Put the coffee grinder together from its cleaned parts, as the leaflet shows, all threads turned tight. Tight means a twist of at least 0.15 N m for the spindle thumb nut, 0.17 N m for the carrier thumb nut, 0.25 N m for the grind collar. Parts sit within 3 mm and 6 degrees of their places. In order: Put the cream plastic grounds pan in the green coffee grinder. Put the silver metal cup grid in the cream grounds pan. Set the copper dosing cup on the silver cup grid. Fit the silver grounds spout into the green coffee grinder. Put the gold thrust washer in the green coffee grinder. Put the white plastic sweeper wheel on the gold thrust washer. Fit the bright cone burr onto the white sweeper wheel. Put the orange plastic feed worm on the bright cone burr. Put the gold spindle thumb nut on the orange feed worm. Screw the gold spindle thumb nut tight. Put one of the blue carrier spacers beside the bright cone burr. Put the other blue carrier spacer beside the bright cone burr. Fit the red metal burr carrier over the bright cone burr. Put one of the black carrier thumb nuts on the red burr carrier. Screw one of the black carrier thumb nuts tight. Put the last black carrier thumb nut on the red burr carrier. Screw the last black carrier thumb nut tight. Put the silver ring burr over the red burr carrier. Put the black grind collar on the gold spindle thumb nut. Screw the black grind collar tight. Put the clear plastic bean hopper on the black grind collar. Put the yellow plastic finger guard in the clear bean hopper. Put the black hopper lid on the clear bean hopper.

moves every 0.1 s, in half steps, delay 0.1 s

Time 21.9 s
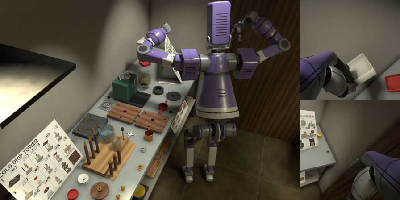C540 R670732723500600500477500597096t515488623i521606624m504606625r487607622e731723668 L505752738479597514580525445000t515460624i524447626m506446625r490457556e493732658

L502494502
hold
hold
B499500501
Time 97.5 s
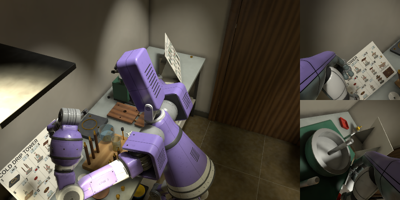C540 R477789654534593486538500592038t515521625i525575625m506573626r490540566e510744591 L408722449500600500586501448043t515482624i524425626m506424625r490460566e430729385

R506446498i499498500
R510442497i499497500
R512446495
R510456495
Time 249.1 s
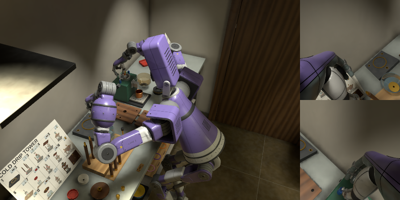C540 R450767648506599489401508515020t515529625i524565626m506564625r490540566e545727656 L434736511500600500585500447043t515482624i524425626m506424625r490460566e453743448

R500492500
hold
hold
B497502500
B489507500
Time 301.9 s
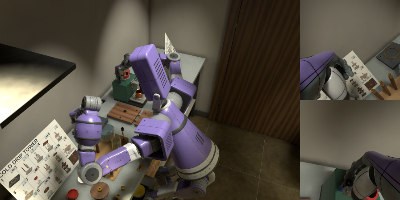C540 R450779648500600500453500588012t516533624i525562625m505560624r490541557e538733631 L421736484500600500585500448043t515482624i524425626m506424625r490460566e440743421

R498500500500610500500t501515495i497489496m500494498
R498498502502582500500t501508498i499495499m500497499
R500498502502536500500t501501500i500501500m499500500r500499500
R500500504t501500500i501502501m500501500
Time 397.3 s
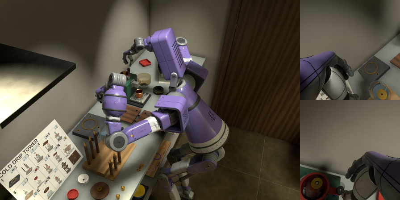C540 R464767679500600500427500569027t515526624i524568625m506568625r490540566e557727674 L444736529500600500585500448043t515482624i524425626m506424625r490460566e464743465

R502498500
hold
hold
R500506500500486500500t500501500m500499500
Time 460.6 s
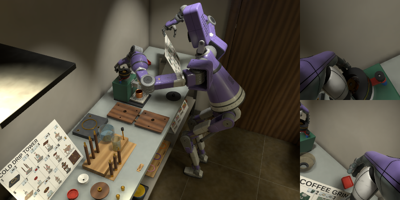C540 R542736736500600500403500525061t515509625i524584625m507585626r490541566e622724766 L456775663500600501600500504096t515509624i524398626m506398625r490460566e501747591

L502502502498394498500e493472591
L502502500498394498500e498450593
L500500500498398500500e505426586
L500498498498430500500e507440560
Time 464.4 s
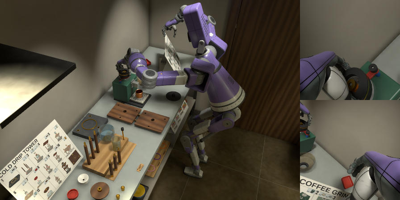C540 R542736736500600500403500525061t515509625i524584625m507585626r490541566e622724766 L457775663500600500580500440086t519504625i522402626m504403626r490458557e503732578

Li501499500m501498500r500501506
Lt498500500r500500505
L500488500r500500504
L500472500
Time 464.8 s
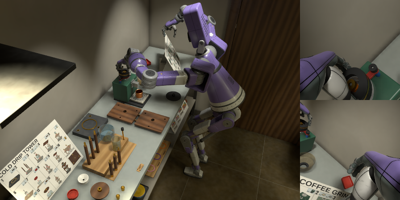C540 R542736736500600500403500525061t515509625i524584625m507585626r490541566e622724766 L457775663500600500580500440091t516506625i524400626m506399626r491460564e503732578

Re500500500 L500460500e502478502
L500458500500502500500t499500500e504476500
L500460500
L500470500
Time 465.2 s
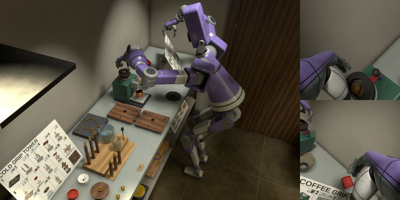C540 R542736736500600500403500525061t515509625i524584625m507585626r490541566e622724766 L457765663500600500580500439091t515507625i524400626m506400626r490459565e504728579

L500482500r500500501
hold
hold
hold
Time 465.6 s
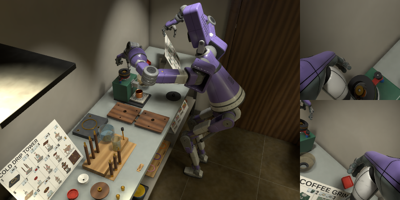C540 R542736736500600500403500525061t515509625i524584625m507585626r490541566e622724766 L457763663500600500580500440091t515506625i524400626m506400626r490459566e504727579

Li500499499
Lt500506498i500492497m500497498r499500503
Lt500516494i499481491m500487494r498495523
Lt500524487i498478488m499479489r496462546
Lt501524484i497481487m498478487r497425540
Lt499515488i498486489r499421517
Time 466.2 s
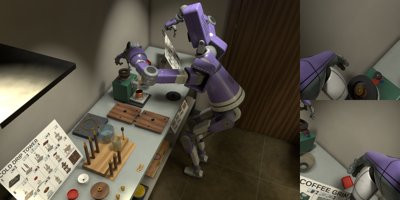C540 R542736736500600500403500525061t515509625i524584625m507585626r490541566e622724766 L457763663500600500580500440096t515525617i522381616m505384618r488444603e504727579

Lt500507493m499489492
Lt500503497r501480493
Lr500489494
L506504505t500496503i500505504m500504504r500500502
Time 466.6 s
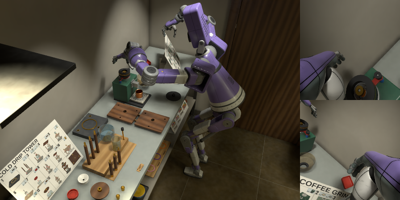C540 R542736736500600500403500525061t515509625i524584625m507585626r490541566e622724766 L457763663500600500580500440096t515536607i521371607m504370608r488376608e504727579

L522512520t500495504
L541522537i500505504r500504504
L559530553t500496504i500504504m500505504r500503503
L569536562500502500500e491500539
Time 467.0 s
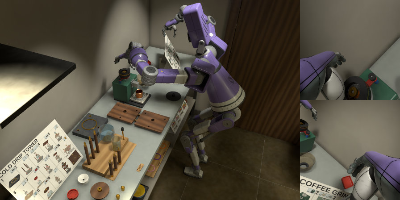C540 R542736736500600500403500525061t515509625i524584625m507585626r490541566e622724766 L465767671500600500580500440096t515531611i521376612m504375613r487376610e503728583

L574540566t500497502
L574538566i500503502
L576540566500502498500t500501499i500501500
L574542564t499500500i500502501m500501500e493512563
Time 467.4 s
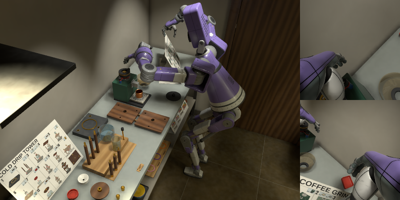C540 R542736736500600500403500525061t515509625i524584625m507585626r490541566e622724766 L479775683500600500579500439096t515529613i521379615m504378615r488378612e501729594

L567552559500502500500t500494504i500505502m500503501e497512560
Re502498500 L554562548t500488507i500508504m500505502
L530576528i500507503e497540530
L513584511t500504497i500495497m500497499e497544516
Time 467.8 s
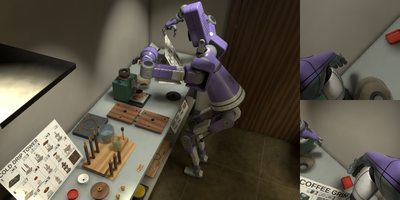C540 R542737736500600500403500525061t515509625i524584625m507585626r490541566e622725766 L492787695500600500578500438096t515522618i521385617m504382617r488378612e500735605

L502560504e498530504
L502542500e500522502
L502522500
hold
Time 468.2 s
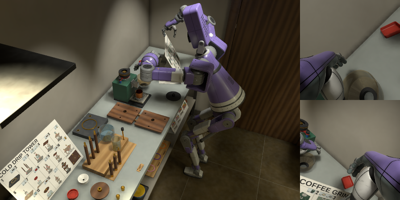C540 R542736736500600500403500525061t515509625i524584625m507585626r490541566e622724766 L493799696500600500578500438096t515526614i521379614m504378615r488378612e500740606

hold
hold
hold
L498514496
L496532496
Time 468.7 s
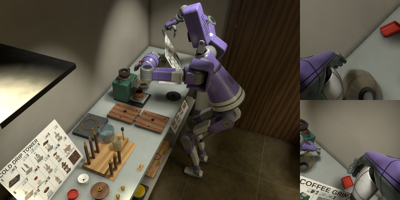C540 R542736736500600500403500525061t515509625i524584625m507585626r490541566e622724766 L493800696500600500578500438096t514526614i521379614m504378615r488378612e500741605

L498540496
L500538500t501498502i500501501m500503502r500503502
L500534500t501495503i500503503m500505504r500505504
L500528500i500504503r500505504
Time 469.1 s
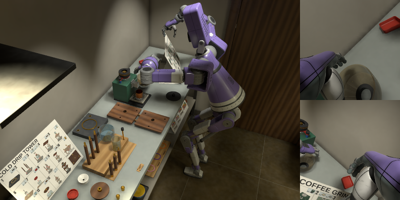C540 R542736736500600500403500525061t515509625i524584625m507585626r490541566e622724766 L492808695500600500578500438096t515526615i521379614m504379616r488379613e500746606

L500518500t500497502i500505504m500505504r500505503
L500504500i500505504m500506504r500506504
Lt500504498i500505503m500506503r500506503
L500500500t500505497i501507504m500506503r500505503
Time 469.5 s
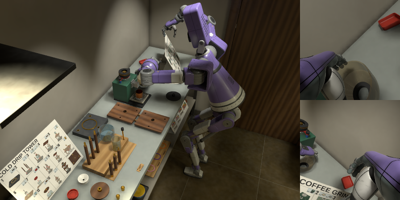C540 R542736736500600500403500525061t515509625i524584625m507585626r490541566e622724766 L492811695500600500578500438096t515522617i521385619m504387622r488387618e500747606

Li500502501m500506503r500505503
Lr500504503
Li500499499m500505502r500505502
Lm500505501r500506501
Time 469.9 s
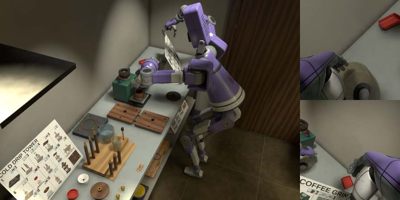C540 R542736736500600500403500525061t515509625i524584625m507585626r490541566e622724766 L492811695500600500578500438096t515527615i521387620m504393625r488392621e500747606

Lr500506500
Lt500496502i500504502m500501500r500501500
Lt500491504i500507503m500501500
Lt500487505i500509503m500503500
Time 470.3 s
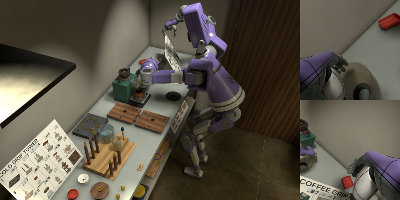C540 R542736736500600500403500525061t515509625i524584625m507585626r490541566e622724766 L492811695500600500578500438096t515524616i521390621m504394625r488396622e500747606

Lt500491504m500505501
Lt500492503i499508503m500508501r500502500
Li499509503m500510501
Lm500509501
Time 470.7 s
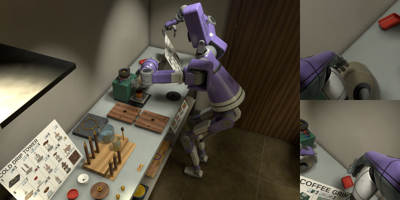C540 R542736736500600500403500525061t515509625i524584625m507585626r490541566e622724766 L492811695500600500578500438096t516519619i521390621m504394625r488397622e500747606

Lt498495501
hold
Lt497496501
L500498500
L500482500e498482500
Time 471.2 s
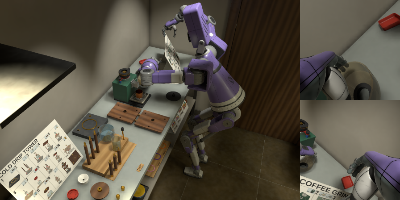C540 R542736736500600500403500525061t515509625i524584625m507585626r490541566e622724766 L492811695500600500578500438096t516520618i521391622m504395625r488397622e500747606

L500460500e498470498
L500434500e498460494
L500414500e500452496
L496402502t497496501i500508503m501508501e502444498
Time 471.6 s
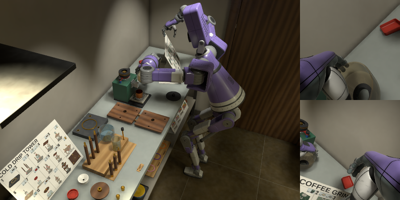C540 R542736736500600500403500525061t515509625i524584625m507585626r490541566e622724766 L492798695500600500578500438096t515520618i521392622m504395625r488397622e500739605

L494396502
L488400503
L482396505
L479396508e508450503
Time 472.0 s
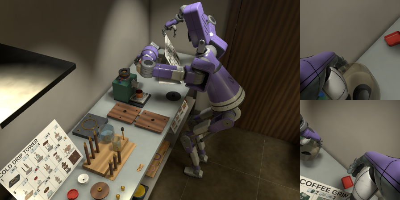C540 R542736736500600500403500525061t515509625i524584625m507585626r490541566e622724766 L490776696500600500578500438096t514521618i522392622m504396626r488397622e501728604

L477396508e511448507
L472396500e512450503
L465400493e512456499
L454416472t500495502e509468483
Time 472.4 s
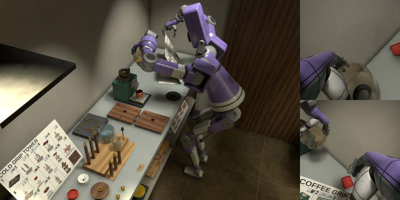C540 R542736736500600500403500525061t515509625i524584625m507585626r490541566e622724766 L484753696500600500578500438096t514521618i522392622m504396626r488397622e503717605

L444436454
L436460433
L433482423
L433498417
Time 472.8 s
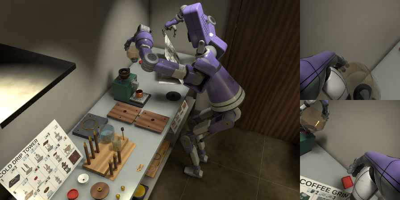C540 R542736736500600500403500525061t515509625i524584625m507585626r490541566e622724766 L471744683500600500578500438096t515521618i522392622m504396626r488397622e503717596

L437506419e503514440
L444514424
L450518434500502500500
L469528460
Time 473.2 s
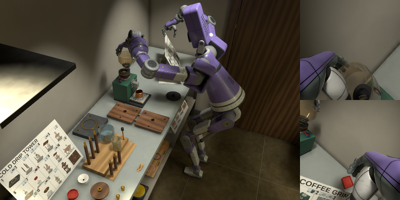C540 R542736736500600500403500525061t515509625i524584625m507585626r490541566e622724766 L458747666500600500578500437096t515521618i522392622m504396626r488397622e504721584

L489532485
L498524498
hold
hold
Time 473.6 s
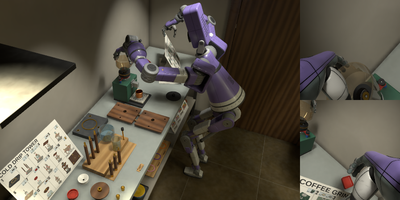C540 R542736736500600500403500525061t515509625i524584625m507585626r490541566e622724766 L456751664500600500578500437096t515521618i522392622m504396626r488397622e504723582

hold
L500504502i498507502
L500510504502498500500
L500514502
L500514500
